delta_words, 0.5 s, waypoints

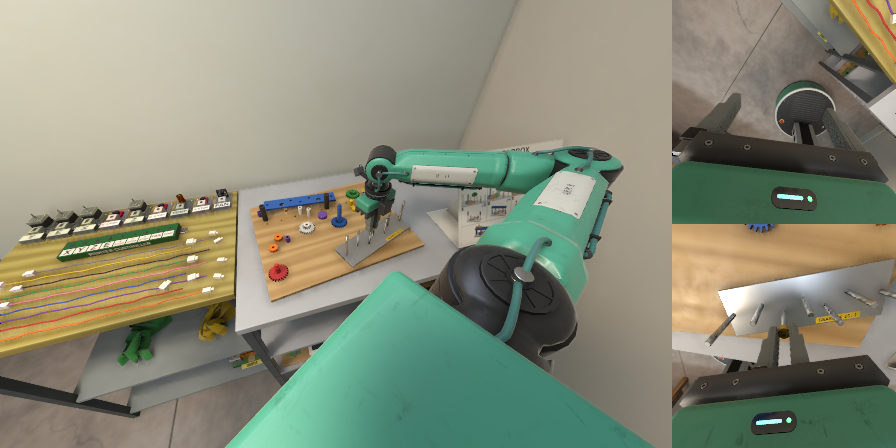R 110 481 489, 0 100 0, 77 0 64, 14. L -553 319 39, 0 100 0, 70 0 72, 110. Base. Head -46 44. Camera 586, 0 70 72, 100 0 0

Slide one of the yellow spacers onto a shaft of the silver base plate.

R left 1 down 57 tipleft 1 close 14 L left 1 tipaway 0 B500500500
